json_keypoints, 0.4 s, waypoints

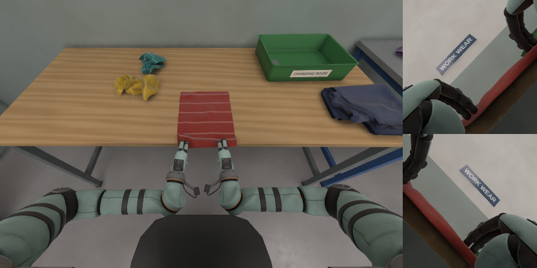R 436 -75 -6, 82 4 -57, 57 2 82, 30, tips 13 18 105, 18 61 105, 3 61 105. L 430 62 -7, 81 -8 -58, -58 6 -81, 30, tips 12 -18 105, 18 -60 105, 4 -62 106. Base. Head 0 48. Camera 146 0 534, 55 0 -84, 0 -100 0
{"right": {"points": [338.3, -80.2, 63.1, 422.1, -75.9, -26.2, 450.8, -74.7, 14.8], "thumb": [12.6, 18.2, 104.5], "index": [17.9, 60.7, 105.3], "middle": [3.2, 61.1, 105.0]}, "left": {"points": [333.2, 71.4, 62.9, 415.6, 64.0, -27.6, 444.8, 60.8, 13.3], "thumb": [12.4, -18.2, 104.6], "index": [17.7, -60.3, 105.2], "middle": [3.9, -62.0, 105.7]}, "base": [0.0, 0.0, 0.000], "head": [-0.001, 0.839]}

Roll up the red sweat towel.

{"right": {"points": [339.0, -80.2, 64.6, 425.4, -76.0, -21.1, 449.0, -74.9, 12.7], "thumb": [12.6, 23.2, 104.5], "index": [17.9, 55.7, 105.3], "middle": [3.2, 56.1, 105.0]}, "left": {"points": [334.6, 71.2, 63.7, 419.6, 63.5, -23.2, 443.6, 60.9, 10.3], "thumb": [12.4, -23.2, 104.6], "index": [17.2, -57.4, 105.7], "middle": [3.1, -55.7, 105.7]}, "base": [-0.1, 0.0, 0.000], "head": [-0.002, 0.839]}
